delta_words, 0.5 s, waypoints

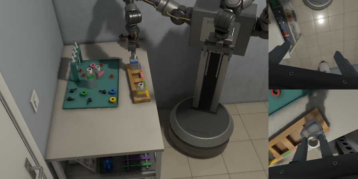R -45 1158 1478, 0 100 0, 19 0 98, 28. L 385 891 1114, 0 100 0, 94 0 -35, 110. Base. Camera 1289, -3 71 71, 100 4 0

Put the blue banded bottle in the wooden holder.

R right 1 down 3 cw 1 open 17 L right 1 B500500500
